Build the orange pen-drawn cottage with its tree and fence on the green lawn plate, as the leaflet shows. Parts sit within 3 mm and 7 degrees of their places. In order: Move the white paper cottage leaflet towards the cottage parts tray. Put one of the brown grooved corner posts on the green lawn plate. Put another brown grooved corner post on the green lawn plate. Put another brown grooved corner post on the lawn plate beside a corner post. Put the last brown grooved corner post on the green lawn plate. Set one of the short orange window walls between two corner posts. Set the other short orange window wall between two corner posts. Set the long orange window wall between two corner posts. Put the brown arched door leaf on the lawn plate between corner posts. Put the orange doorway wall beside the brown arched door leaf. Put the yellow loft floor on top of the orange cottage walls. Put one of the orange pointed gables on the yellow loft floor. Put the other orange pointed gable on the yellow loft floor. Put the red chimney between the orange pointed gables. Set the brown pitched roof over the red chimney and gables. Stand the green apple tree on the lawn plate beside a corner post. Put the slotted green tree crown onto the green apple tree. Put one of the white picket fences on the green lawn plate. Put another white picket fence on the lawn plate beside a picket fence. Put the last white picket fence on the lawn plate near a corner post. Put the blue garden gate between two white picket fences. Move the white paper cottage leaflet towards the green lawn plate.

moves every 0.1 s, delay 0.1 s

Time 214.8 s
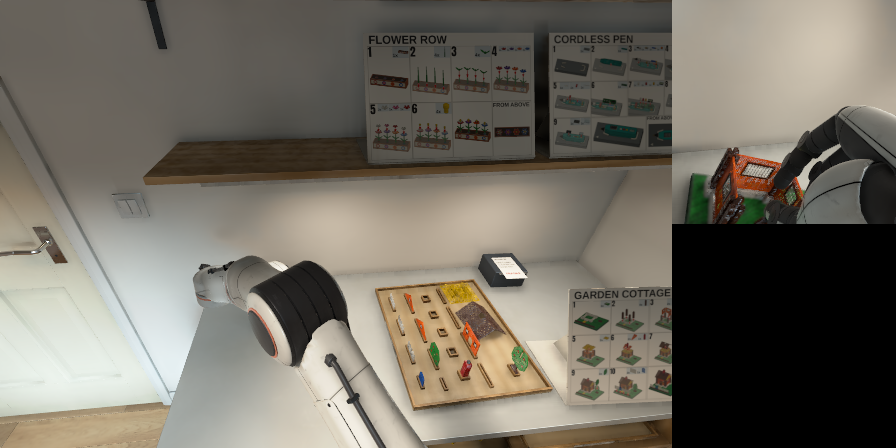C533 R458684426509596527568474569000t526568672i530608678m508544632r487547596l472549586e492578316

hold
R502495499500501500500t495480504i504496500m501540545r499510498l498507499
R503490499i504491500m501541547
R509483498499502500500i503489500
R517480496499503501500i501489500l500501500
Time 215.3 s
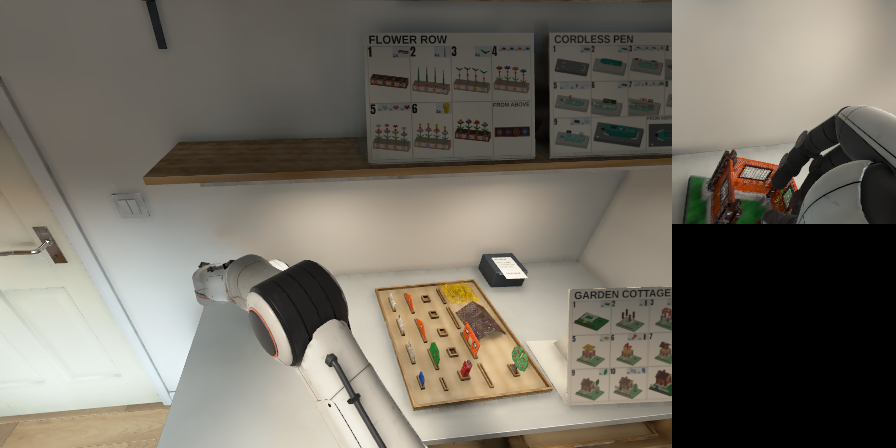C533 R458683426509596527568474568012t523554675i533603678m508571670r487555594l470555585e492577316

R529483494499503501500i500489500m501502500
R540489491498504501500i500488500
R548495490498505501500t500506499i499500500m500497499r500500499l500500499
R551498490498506501500t499500500i500499500m500500501r499500500l500499500
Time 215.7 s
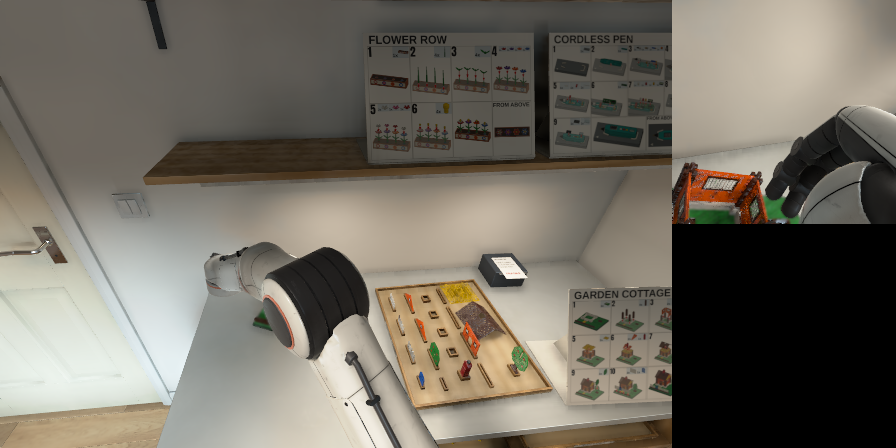C533 R472676423509597524573477565016t522549676i534587678m509584677r486557594l470556585e502567312

R551499490498507500500t500499500i500498500m499500500l500499500
R553499490498508500500t501506498i499492498m500497498r500501498l500500498
R552500489498508501500t500499501i500498500m500501500r500500501l501500500
R553500489497508501500t500501500i500499500m501500500r500500501
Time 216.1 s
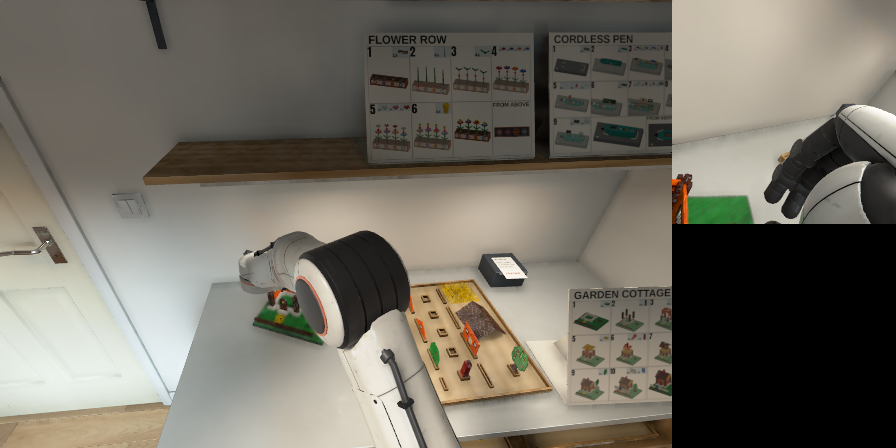C533 R492676419510597521578479558012t522551676i533585678m509583677r486557593l469555584e508562311

R552500490497508500500t500503499i500498500m500498500r500500498l501501498
R553500490498508500500t500498500i500499500m500501500r500500501l500501500
R553500489498508501500m500502501r500500501l500500501
R552499489497509501500
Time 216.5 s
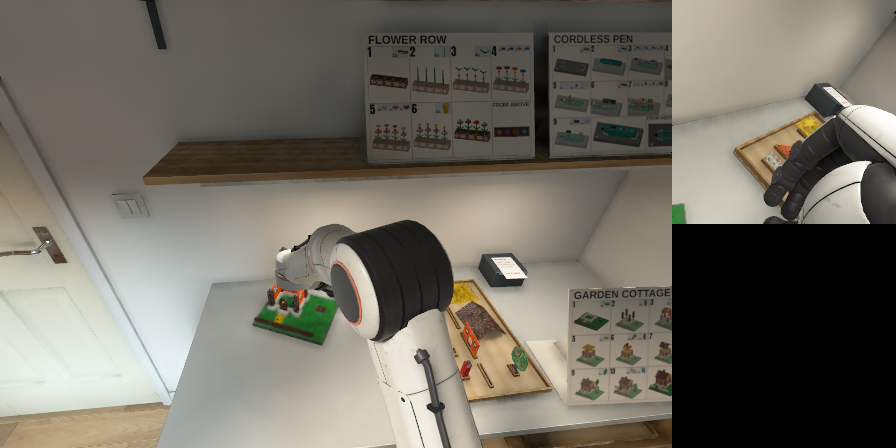C533 R518677414510598516586483548009t522552675i533583677m509582677r486557593l470556583e520556308

R551499490497509500500t500498501
R552500490497508500500
R553500490498508501500
R552500490498508501500
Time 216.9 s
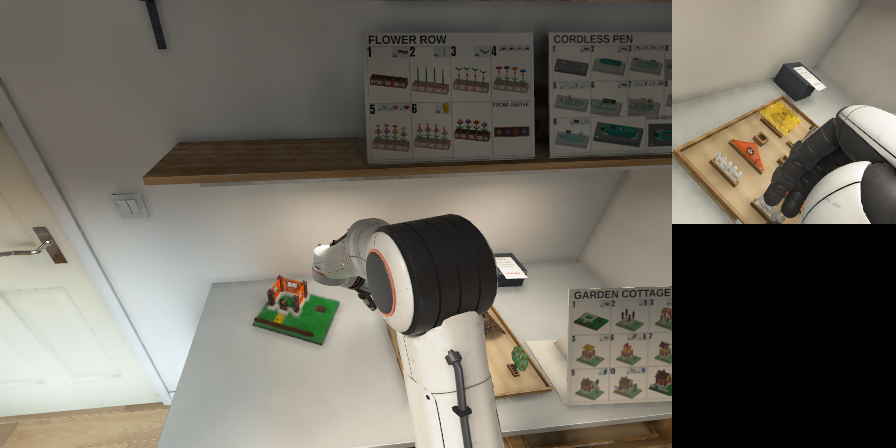C533 R537677410510599511591487539014t521549677i533584678m509584678r486557594l470555585e526554307

R553500489498509500500
R552499489498508500500
R552499489498508500500
R552500489498507500500
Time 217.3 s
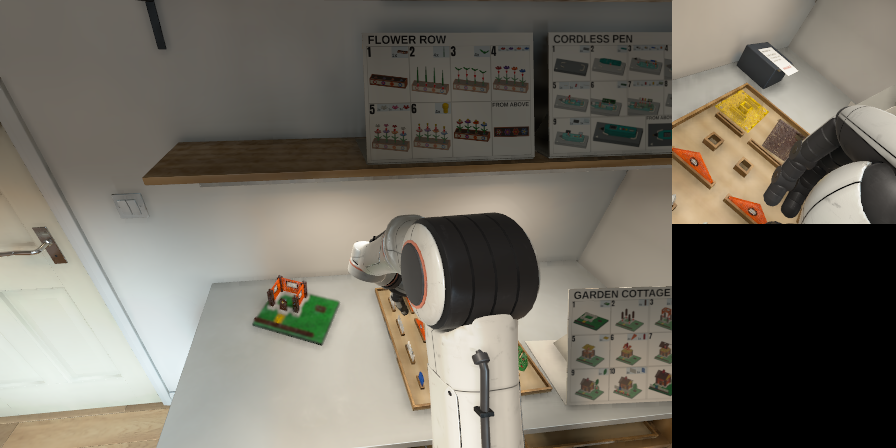C533 R560677406508599507595490528014t521549677i533584678m509584678r486557594l470555585e534552306

R552500490498507500500
R551500490498507500500
R550500490498506500500
R546500490499505500500
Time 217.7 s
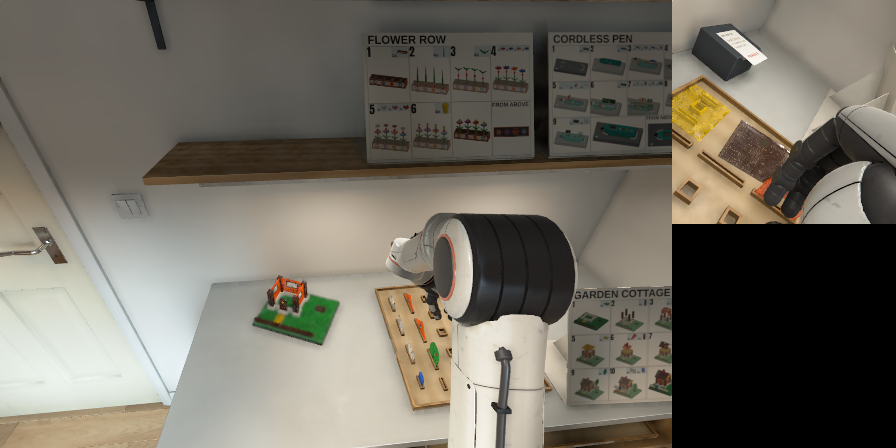C533 R585678401507600502598493517014t521549677i533584678m509584678r486557594l470555585e544553307

R539499492499504499500
R531499493499503499500
R520499495500502499500
R512499497
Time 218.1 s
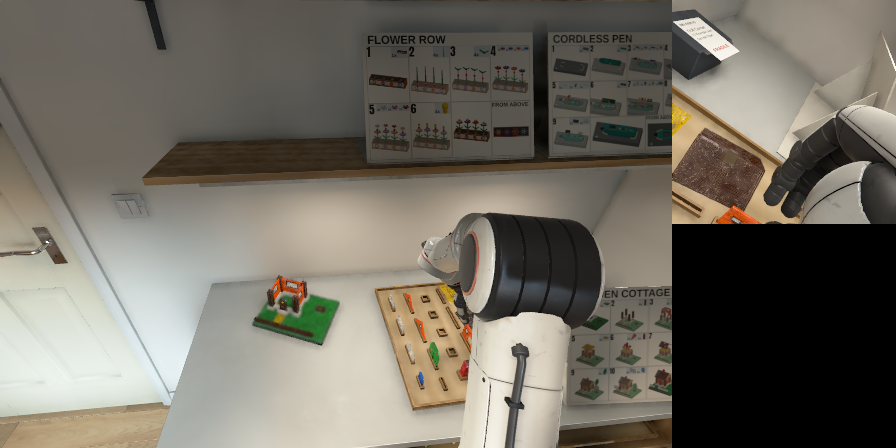C533 R600678398506600500599494512014t521549677i533584678m509584678r486557594l470555585e548553307

R505499499
hold
hold
hold
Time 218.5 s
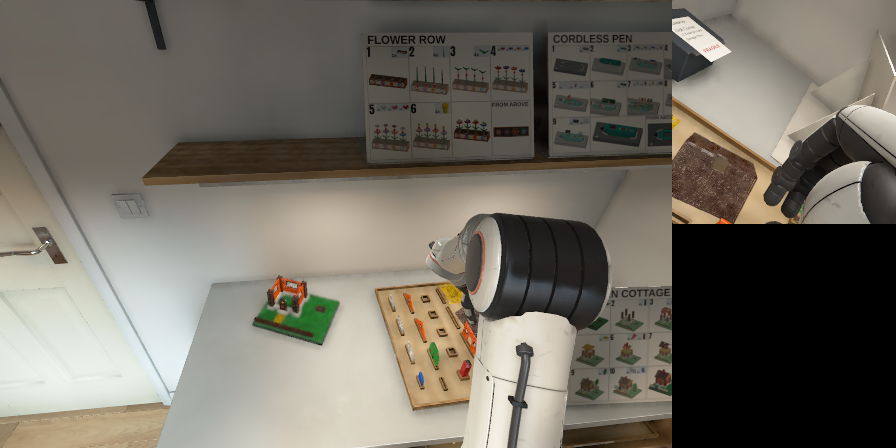C533 R603678397507600500599493511014t521549677i533584678m509584678r486557594l470555585e549553307

hold
hold
R499499499
hold
R499499499
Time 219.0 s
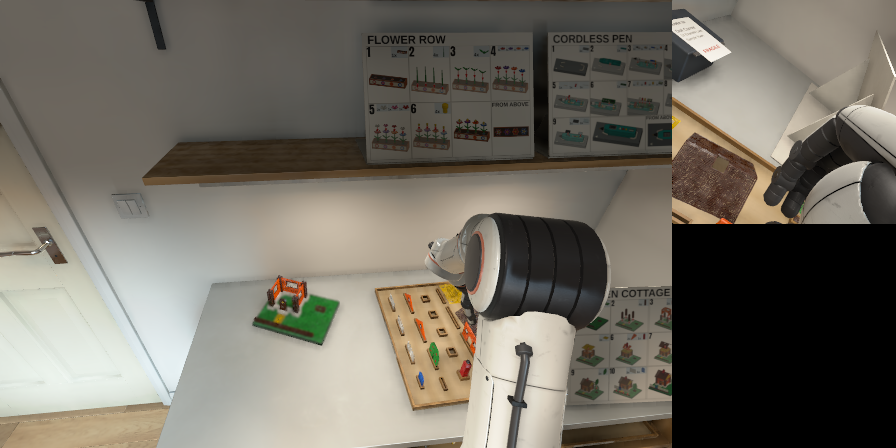C533 R603678397507600500599493511014t521549677i533584678m509584678r486557594l470555585e549553308

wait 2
R500503499
R499508499
R498515499
R497521499
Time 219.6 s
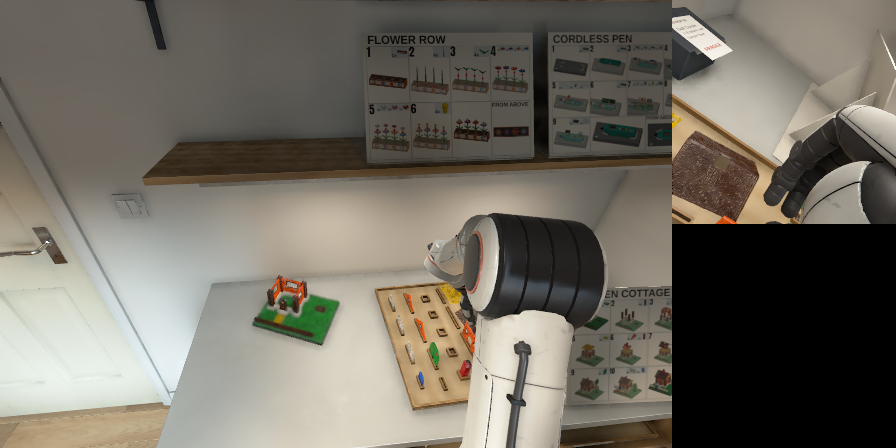C533 R603680397507600500599493511014t521549677i533584678m509584678r486557594l470555585e549554308

R498524499500501500500
R499524499
R500518500
R500510499
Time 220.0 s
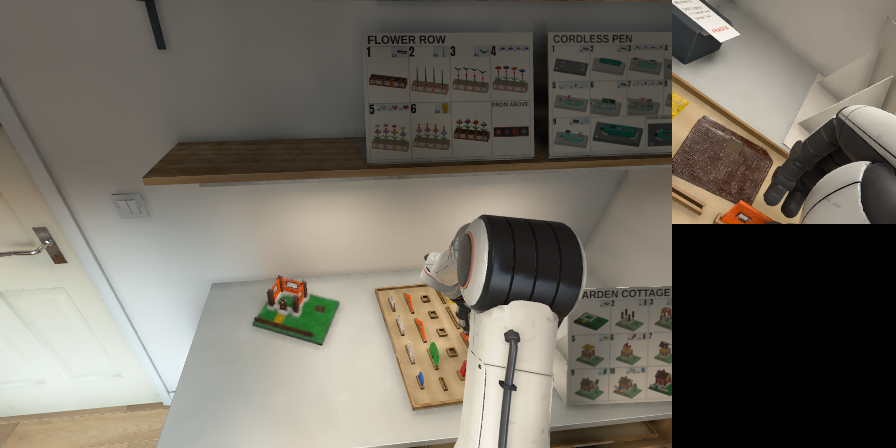C533 R602690397507600500599493511014t521549677i533584678m509584678r486557594l470555585e550558314

hold
hold
hold
Rt500505500i500496500m500495500
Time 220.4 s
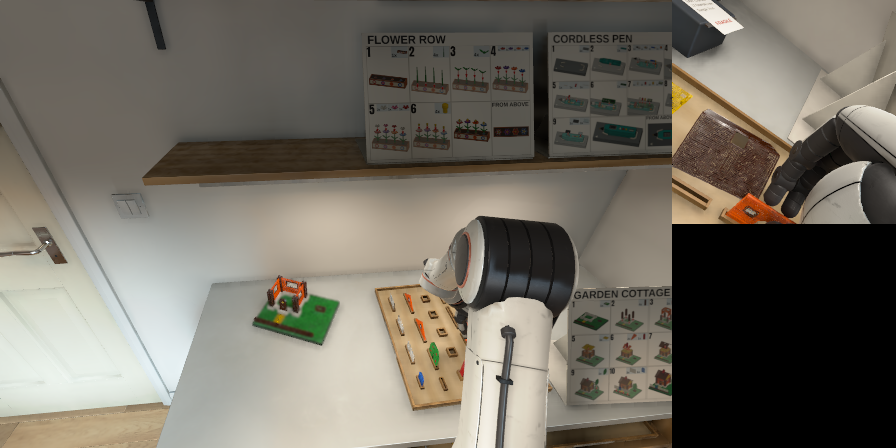C533 R602693397507600500599493511014t521549677i533584678m509584678r486557594l470555585e550559316

hold
Rt500505500i500496500m500494500
Rt500505500i500496500m500494500
Rt500505500i500496500m500494500
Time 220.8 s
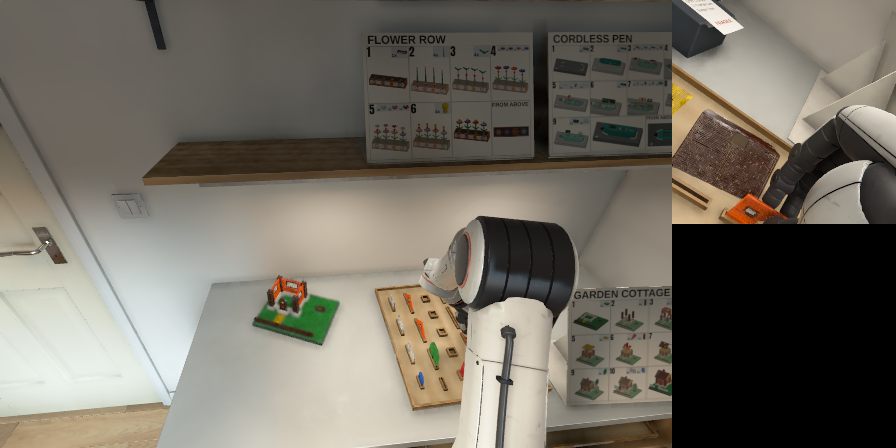C533 R602693397507600500599493511004t522554677i533579678m509578678r486557594l470555585e550559316

Rt500500499i500496500m500499499
Rt500502499i500499500m500498499
R500500499t501513495i499496498m499493496r500500498l500500498
Rt502524492i498492497m499488495r500500496l501500496
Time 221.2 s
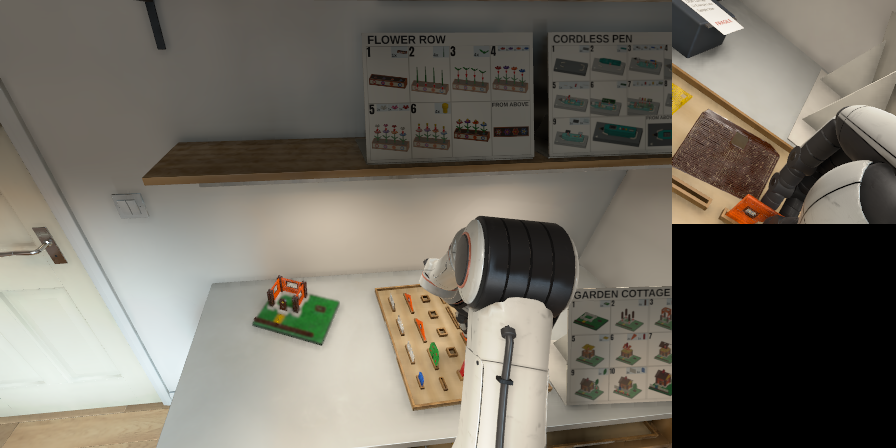C533 R602693397507600500599493511000t522555676i534576678m509576678r486557594l470555584e550559316

Rt503531488i497488495m498485493r500500496l501501496
Rm498485492r500500496l501501496
Ri497487495m498484492r500500496l501501496
R500497499r500500496
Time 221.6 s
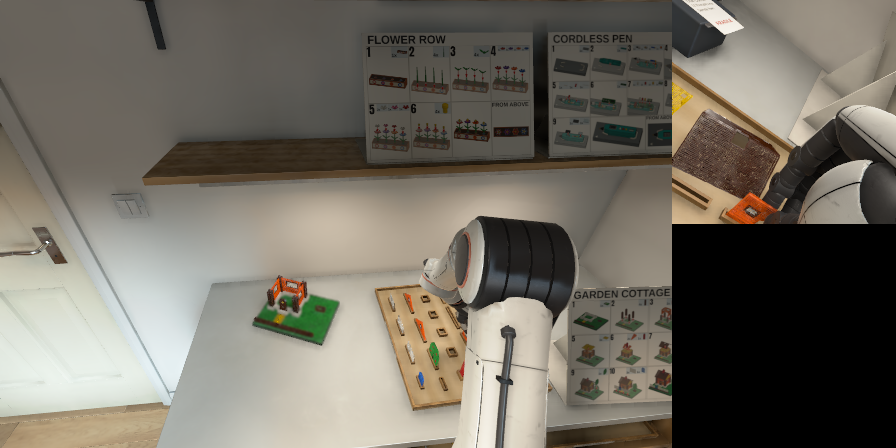C533 R602693397507600500599493511000t521558676i533576678m508576678r486557589l470556580e550559316

R500493499r500501496l500501497
R499486499r500501496l500501497
R497478499500499500500
R491473501500497500500r499501497l500501497
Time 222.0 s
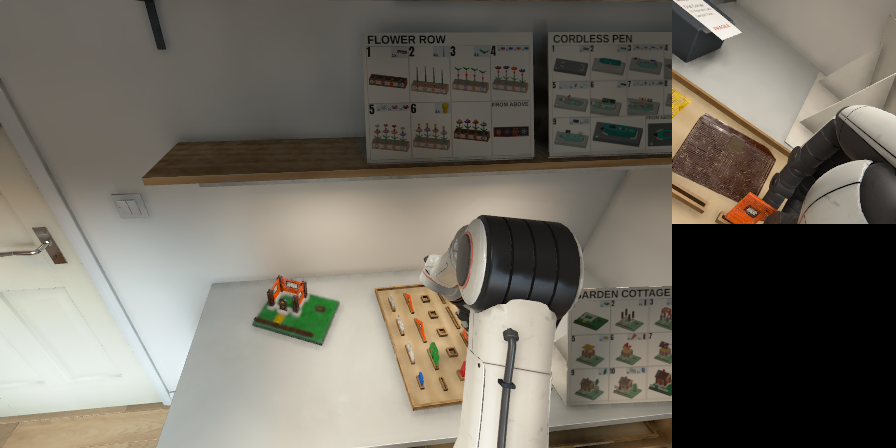C533 R602689397507600500599493511000t521557676i533576678m508575678r486557584l470558575e550558314

R482474503500495500500
R470479506500494500500i497487494r499502498l500501498
R460484508500493500500
R453488510500491500500
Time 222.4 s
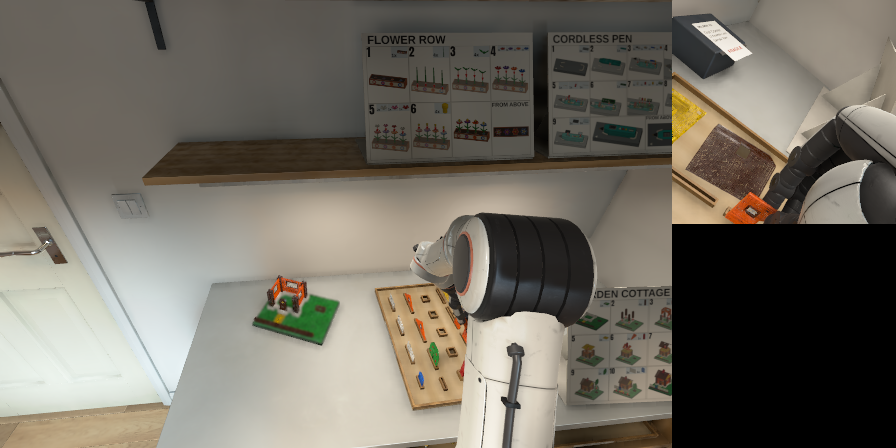C533 R592679400507600501598493519000t521557676i533576678m508575678r486559581l469559573e546553308

R450492511500490500500r500502498
R451494510499489501500
R450494510499488501500
R451494510500489501500
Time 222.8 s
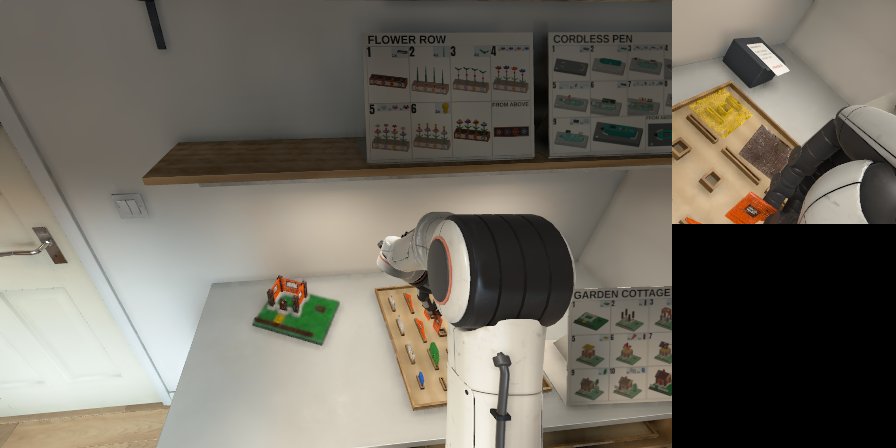C533 R568675405508600502593492536000t521558676i533576677m508575678r486561579l469559572e537551305

R450494510500488501500
R450494511500487501500
R451494511501487501500
R451494510501487501500
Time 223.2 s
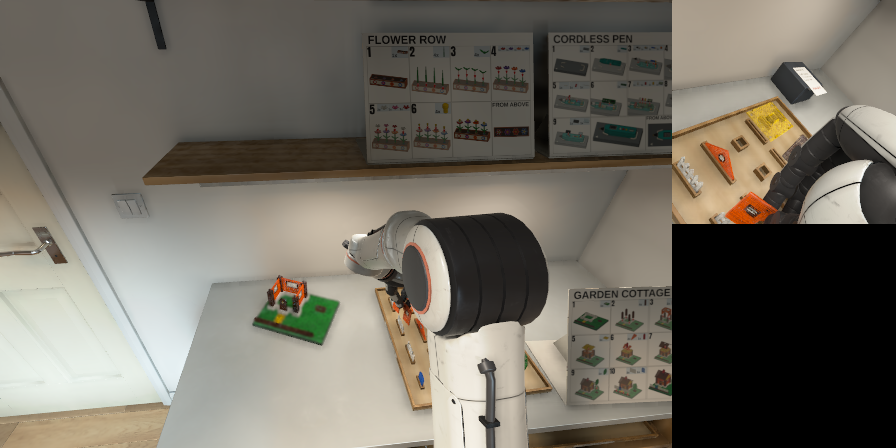C533 R548673410508600503586492551000t521558676i533576677m508575678r486561579l469559572e533551304

R451493510500487501500
R450493510500487501500
R450494511500486501500
R451494511500486501500
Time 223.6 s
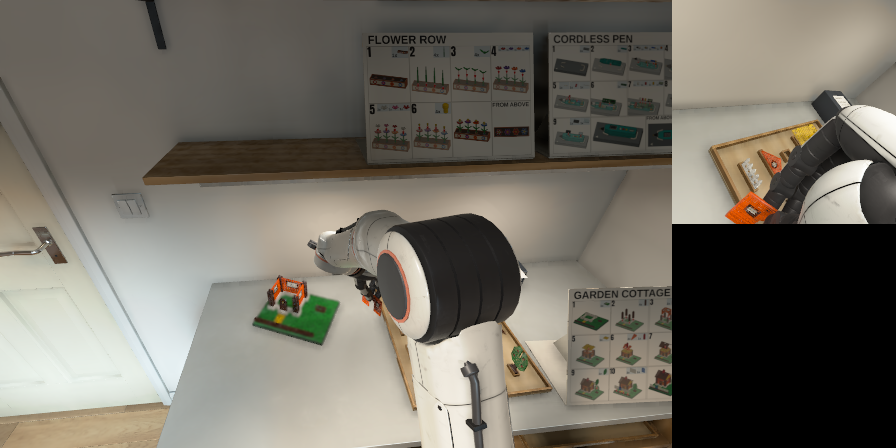C533 R526671414507600505574491566000t521557676i533576677m508575678r486561579l469559572e527551303

R452493510500487501500
R452493510500488501500
R451494511501488501500t503528488
R450493511501487502500
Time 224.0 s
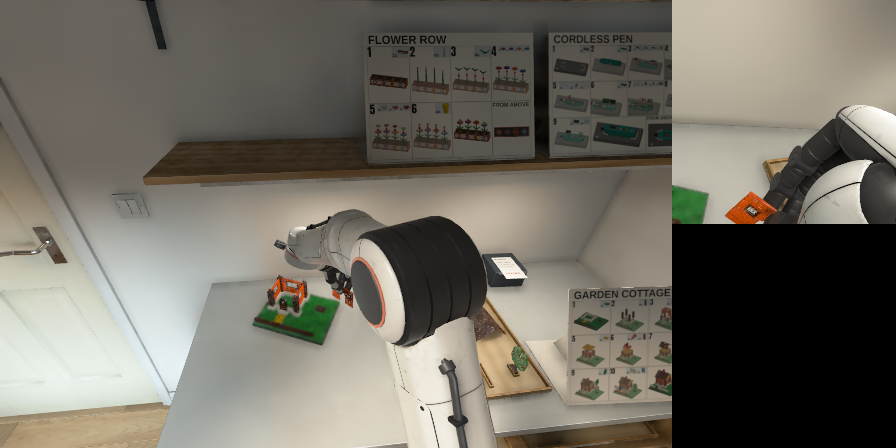C533 R505668420507600505560492579000t521558676i533576677m508575678r486561579l469559572e521553305

R451493510500488501500
R453493511500489501500
R452494511501489501500
R452494510501490501500
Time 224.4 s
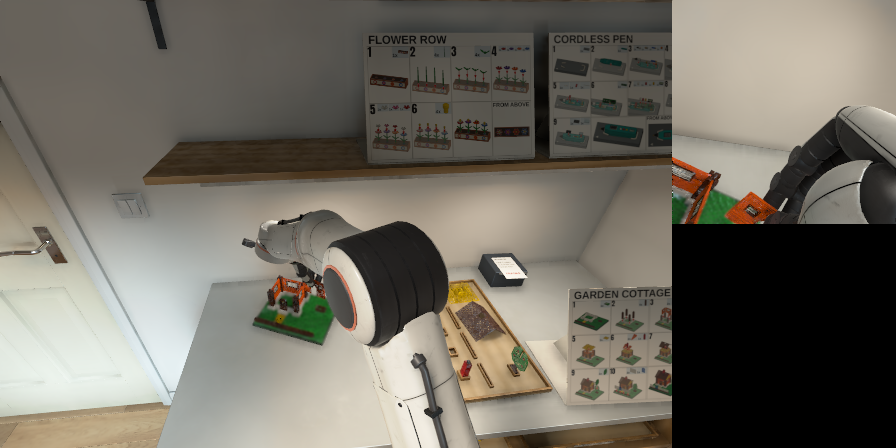C533 R483666424506600506545492589000t521557676i533576677m508575678r486561579l469559572e515557307

R454494510501491501500
R462498509500493502500
R470503507500495502500
R481507504501496501500
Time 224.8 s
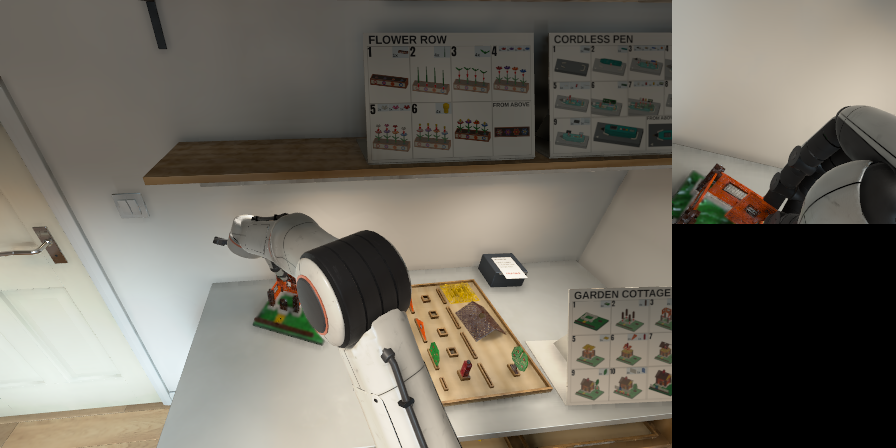C533 R462665429505600506533492594000t521557676i533576677m508575678r486561579l469559572e506564312

R491508502
R498506500
Rt502527489
hold
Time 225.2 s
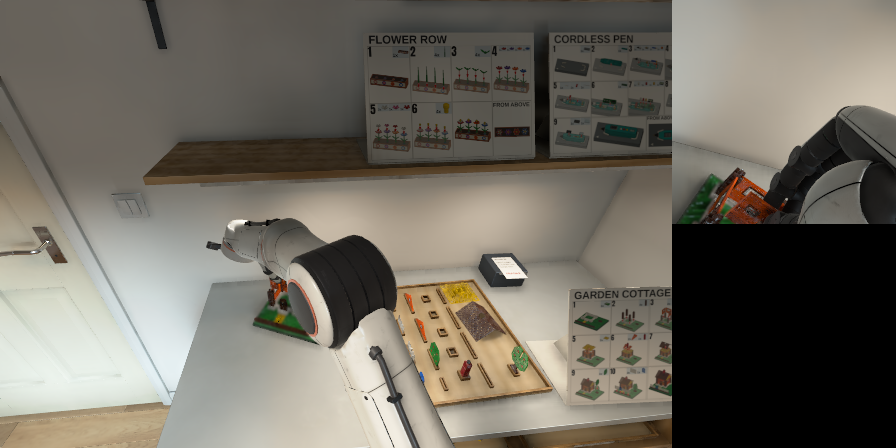C533 R459668430504600507531492595000t521557676i533576677m508575678r486561579l469559572e505565313

hold
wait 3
R502498500
hold
R502499499
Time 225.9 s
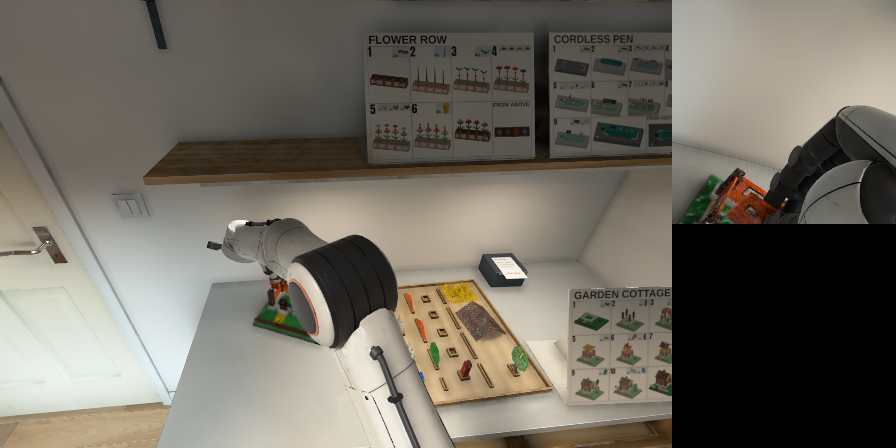C533 R460668430504600508531492595000t521557676i532576677m508575678r486561579l469559572e505565313

hold
hold
R500499498500499500500
R500500498500498500500
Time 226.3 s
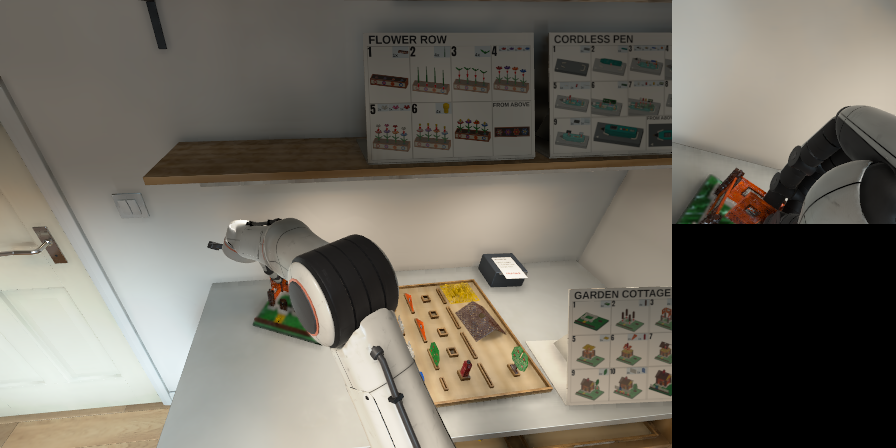C533 R460668430504600508531492595000t521557676i532576677m508575678r486561579l469559572e505565313

R500503498500498500500
R499505498500498500500
R499505498501498500500
R501504498
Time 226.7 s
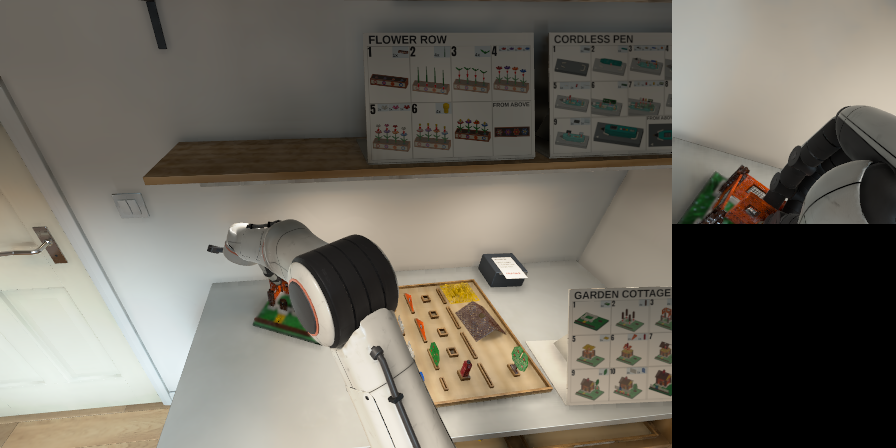C533 R459670429504600508528491596000t521557676i532576677m508575678r486561579l469559572e505565313

hold
hold
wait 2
R501499500
R501500501
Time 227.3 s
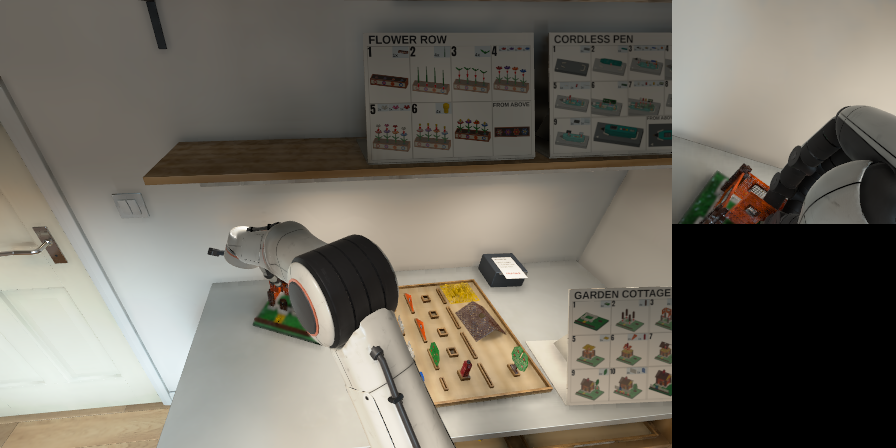C533 R459671429504600508528491596000t521557676i532576677m508575678r486561579l469559572e505565313

R502500501499500501500
R502500500
R502500500
R501501500
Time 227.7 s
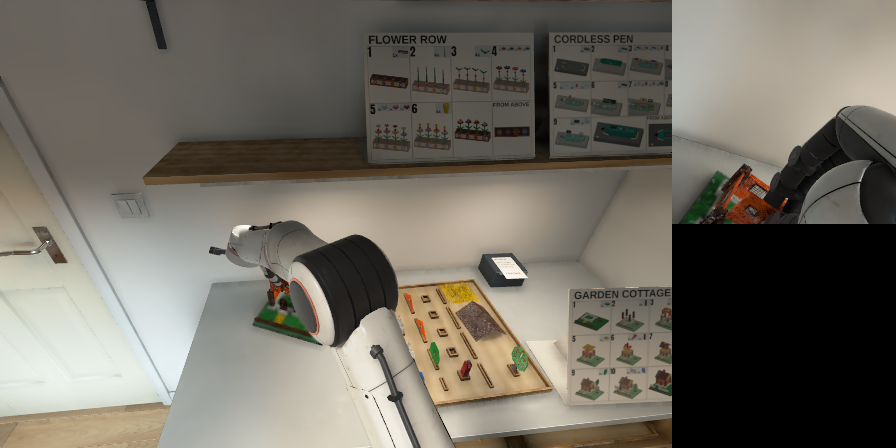C533 R459672430503600507528492596000t521557676i532576677m508575678r486561579l469559572e505566314

R502501500
hold
R502500499
R502501500501500500500
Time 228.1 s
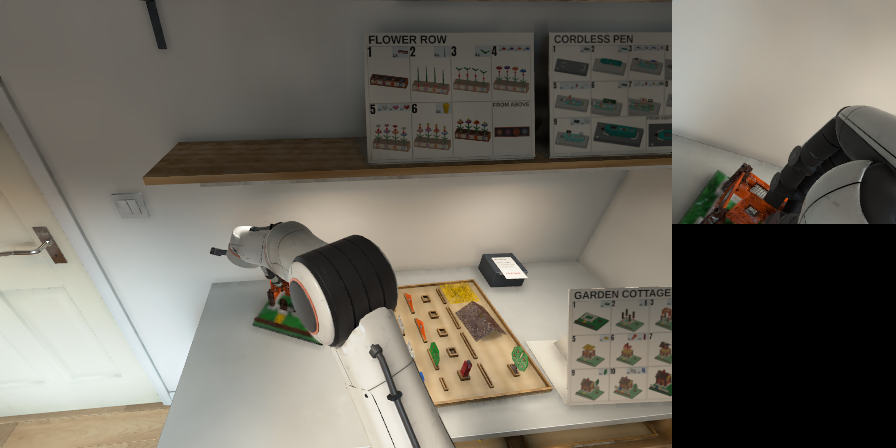C533 R460672430503600507528492596000t521557676i532576677m508575678r486561579l469559572e505566314

R501503499
R500504498
R500504499
R501504500
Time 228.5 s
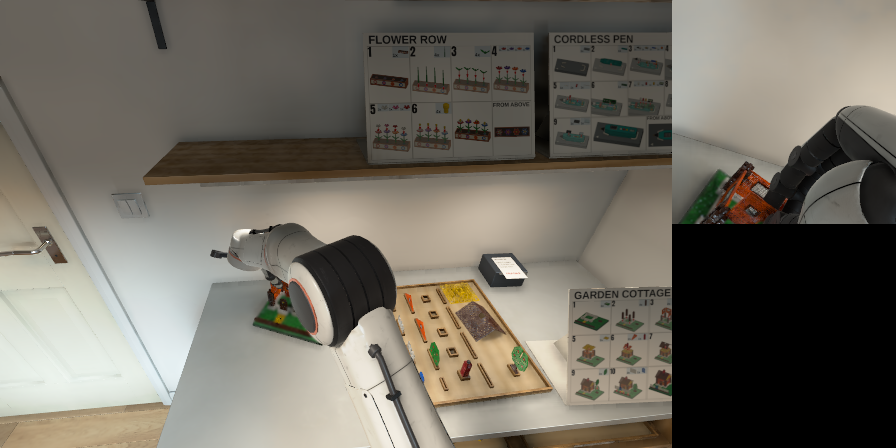C533 R460674430503600508528491596000t521557676i532576677m508575678r486561579l469559572e505566314

R501504500t501527489i498486494
R501503500
R501504500
R501504499
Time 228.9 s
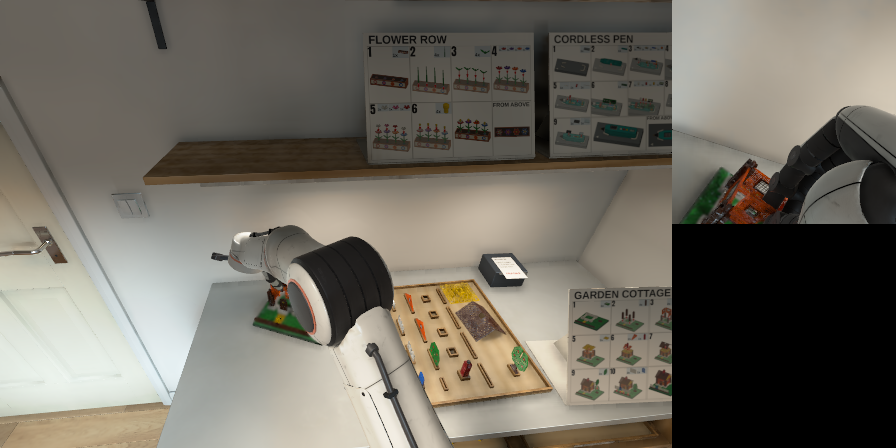C533 R459676430503600508528491596000t521557676i534576677m508575678r486561579l469559572e504567315

R502504499
R501504499
R501504499
R501504499
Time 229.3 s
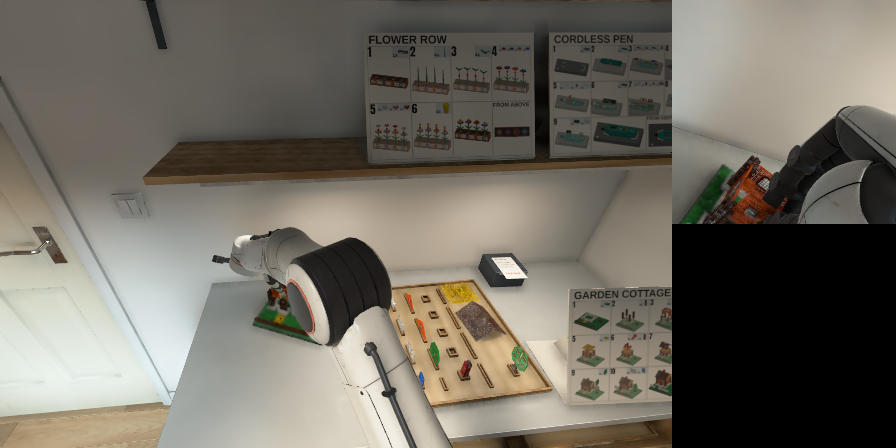C533 R460679430503600508528491596000t521557676i534576677m508575678r486561579l469559572e504568316

R501504499
R501505499
R501504499
R501504499
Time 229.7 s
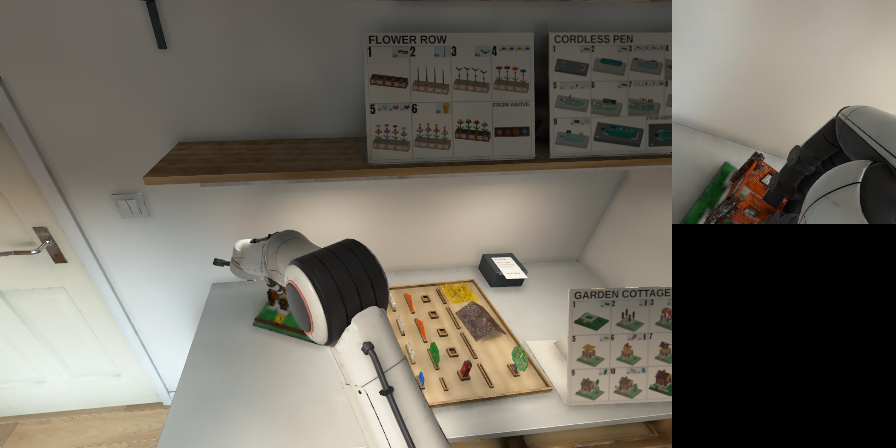C533 R460681430503600508528491596000t521557676i534576677m508575678r486561579l469559572e503569317

R501504499
R501504499
R501504500
R501504500
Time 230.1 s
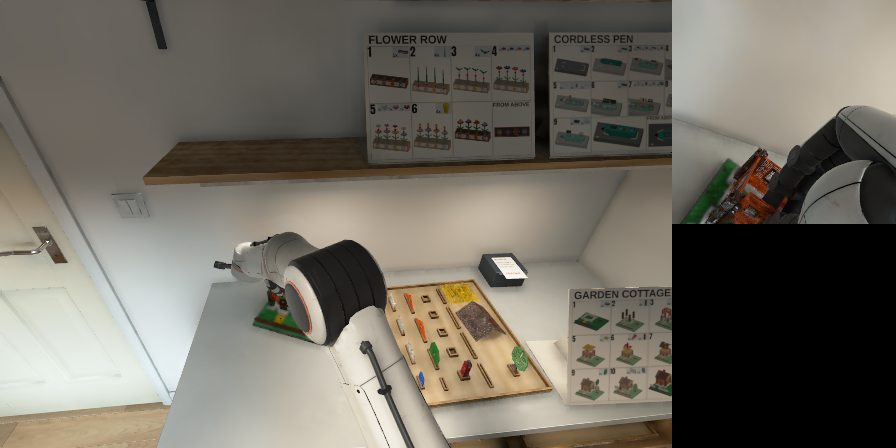C533 R460684430503600508528491596000t521557676i534576677m508575678r486561579l469559572e503570317

R501504499
R501504499
R501504499
R501504499
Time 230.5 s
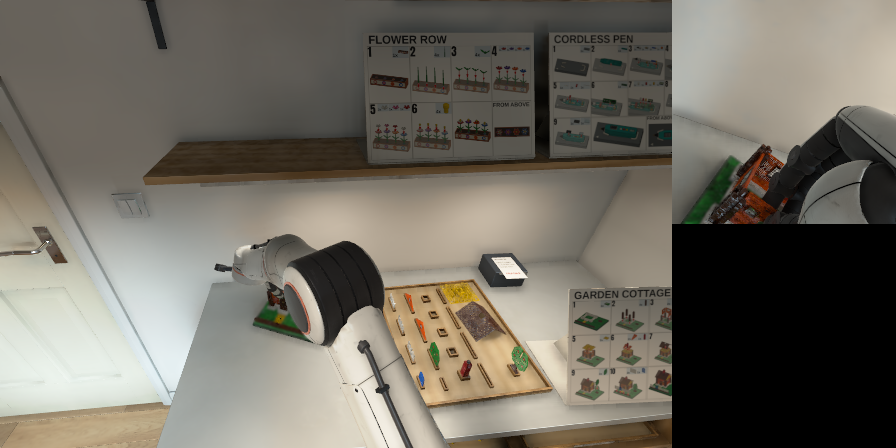C533 R460686430503600508528491596000t521557676i534576677m508575678r486561579l469559572e502571318

R501504499
R501504499
hold
hold
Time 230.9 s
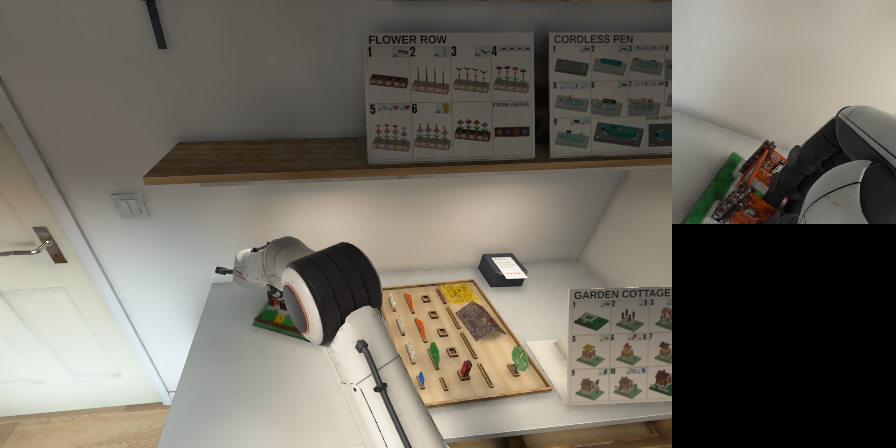C533 R460688430503600508528491596000t521557676i534576677m508575678r486561579l469559572e502572319

Rt501520492i497489495m500489494
Rt500507498i499496499m500496498
Rt500499500i500501500m500501500
Rt500499500i500501500
R501500499t500499500i500502500m499502500
Rt500498500i500502500m499502500
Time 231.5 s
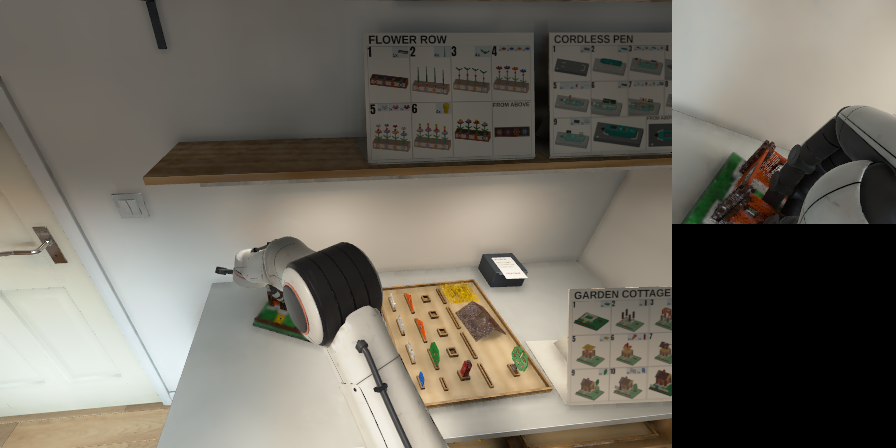C533 R460688430503600508528491596001t521555677i534577678m508577678r486561579l469559572e502572319

Rt500495500i500506500m500507500r500499502l500499502
Rt500494500i500507500m501507500
Ri500504500r500497508l501498507
Rr500498506l501498505
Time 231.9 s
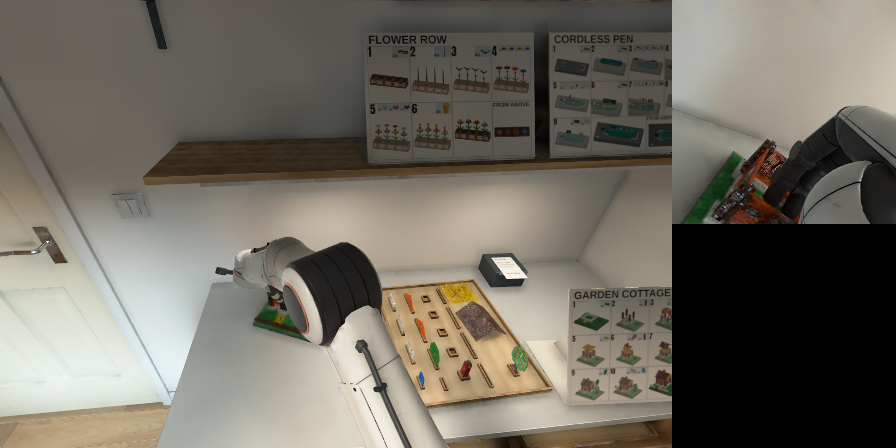C533 R460688430503600508528491596014t521549677i534584678m509584678r486559583l469557575e502572319

R501498499
R501496499m500500499r500500503l501498504
R501493499
R501488499r500500503l501499503
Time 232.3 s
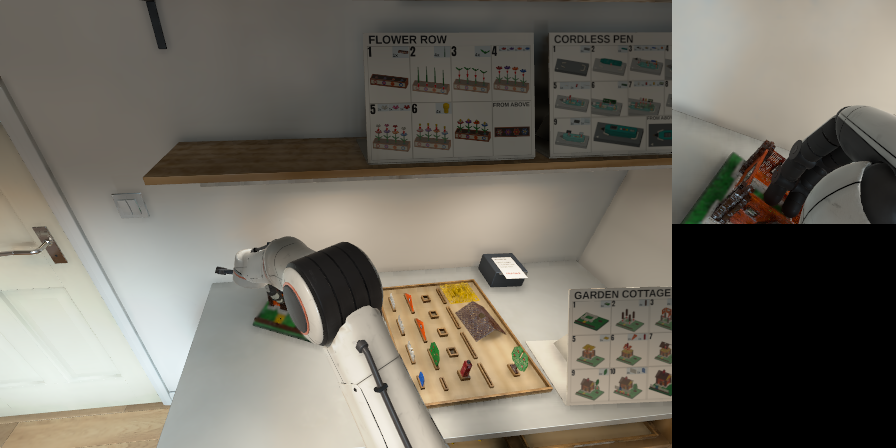C533 R460687430503600508528491596014t521548677i534584678m509585678r486558589l470555581e502571318

R501484499r500500503l501500502
R501484499r500500503
R501489499r500500503l500501502
R501496499
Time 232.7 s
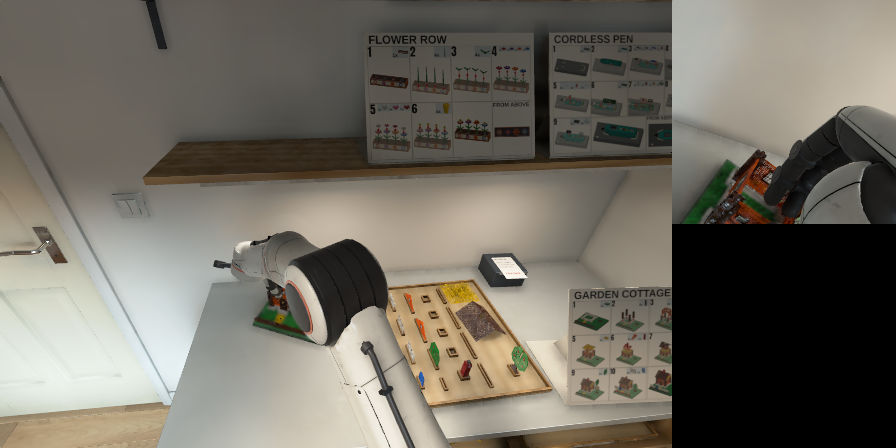C533 R460681430503600508528491596014t521548677i534584678m509585678r486558593l470555584e503569317

R501502500
hold
R501500499
hold
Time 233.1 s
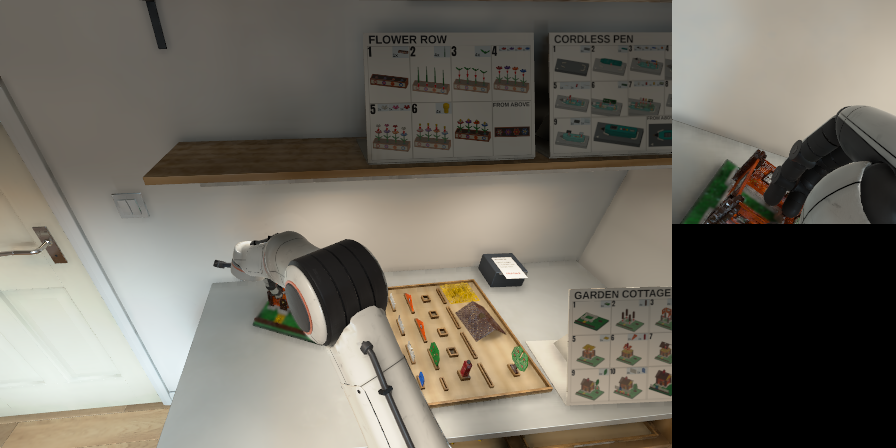C533 R460682430503600508528491596014t521548677i534584678m509585678r486558594l470555585e503570317

hold
R502495499t500497500i500504500m500503500
R505490500499500500500t500491500i500509500m500509500
R513486501499499500500t500489500i500511500m500511500
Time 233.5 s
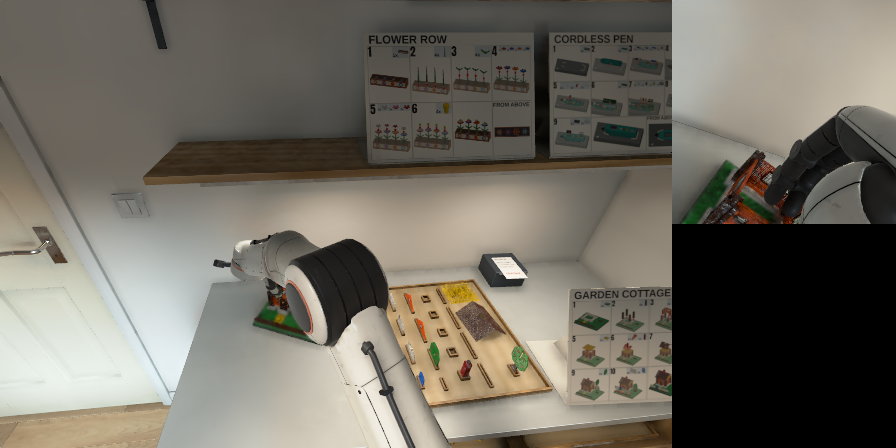C533 R460680430503600508528492596022t521545677i533588677m509588677r486558594l470555585e504569316

R524486503498498500500
R538490505496498500500
R546495507495497501500
R552499507494497501500
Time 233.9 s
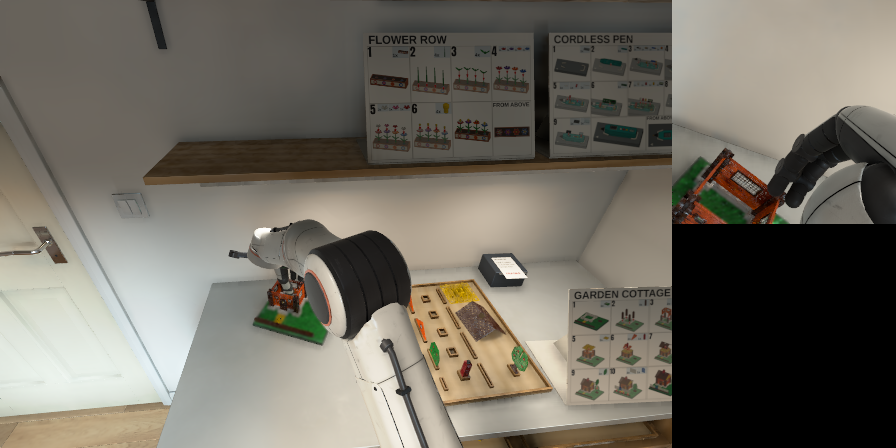C533 R475677432503600502524497597037t521537677i534595678m509596678r486558594l470555585e512564316

R554498508494497500500
R556499508493496500500
R554499508493496501500
R555500508493496501500
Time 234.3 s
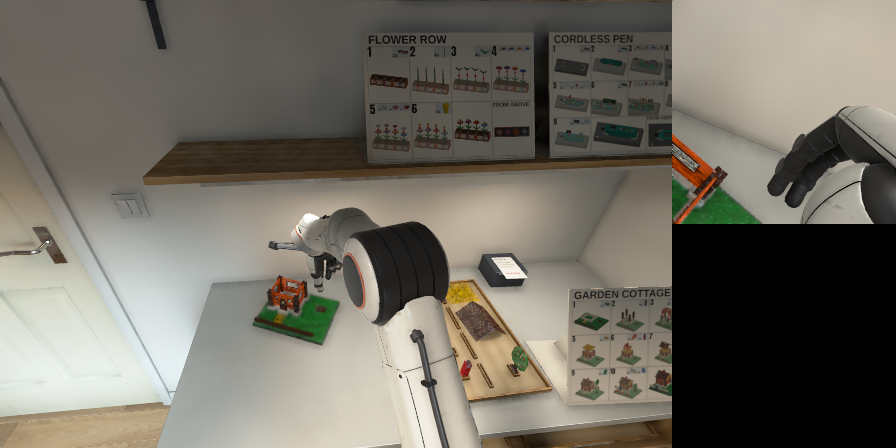C533 R495677435503600494519506598038t521537677i534595678m509596678r486558594l470555585e520563318

R555500508493496501500
R555500508493495501500
R554500508494495501500
R556500508496495500500
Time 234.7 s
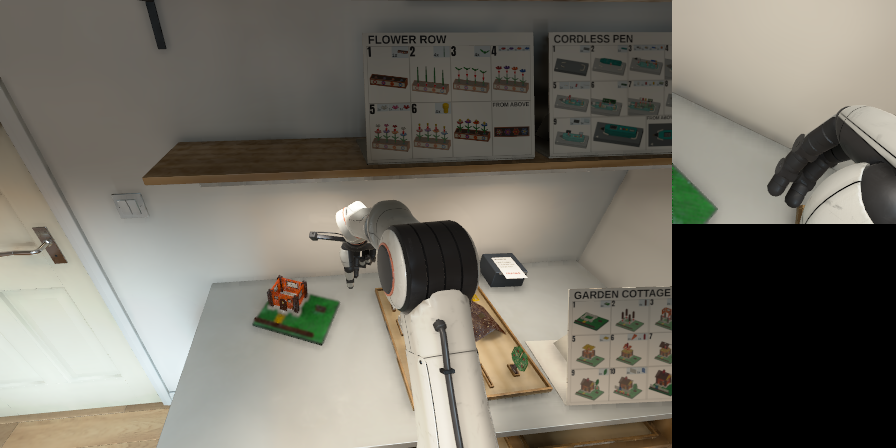C533 R521678439502598482511518598038t521537677i534595678m509596678r486558594l470555585e532566324

R555499507498495501500
R554500506499496501500
R555500506501496501500
R553500506503495501500
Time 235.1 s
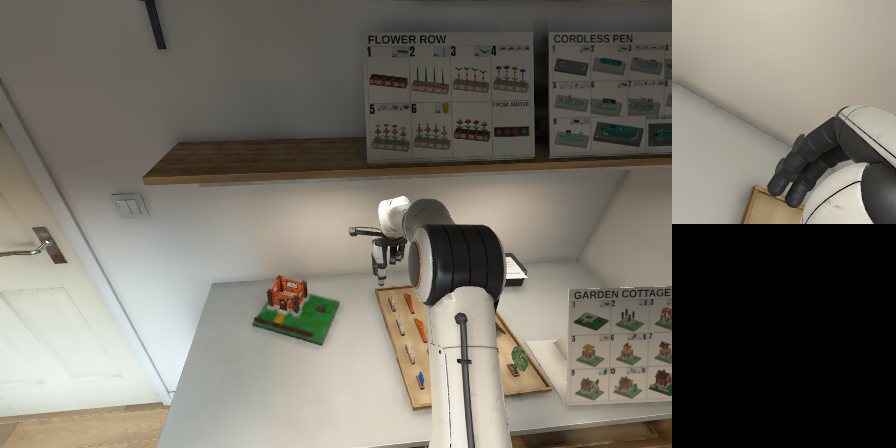C533 R542678442501598479505520598038t521537677i534595678m509596678r486558594l470555585e540568326

R555500505504495501500
R553499505504496501500
R554499505505496501500
R554500505506496500500
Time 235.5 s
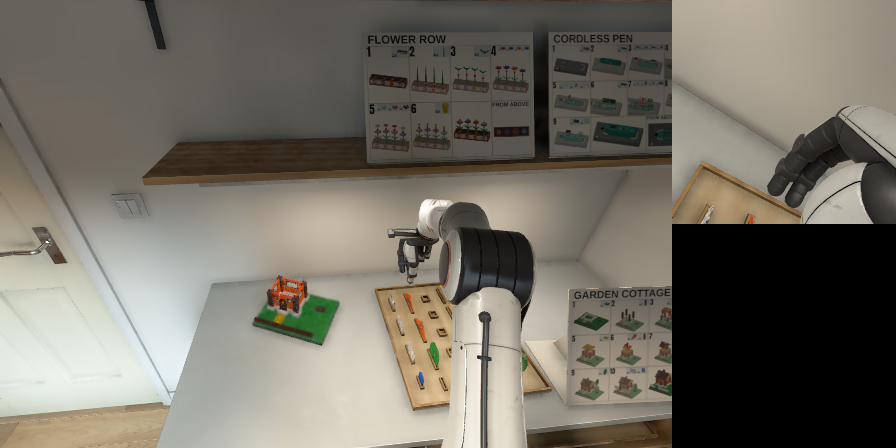C533 R568678445501599486496514599038t521537677i534595678m509596678r486558594l470555585e554572328

R554500505507497500500
R553500505507497501500
R554501504506496500500
R551500504505497500500
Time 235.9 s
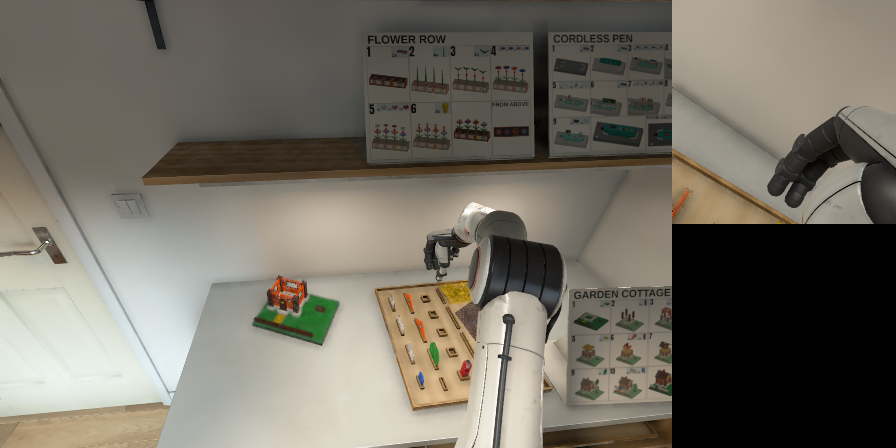C533 R592679448501600495490505599038t521537677i534595678m509596678r486558594l470555585e565577329

R547500505504498500500
R541500504503498500500
R531500503503498500500
R521499502
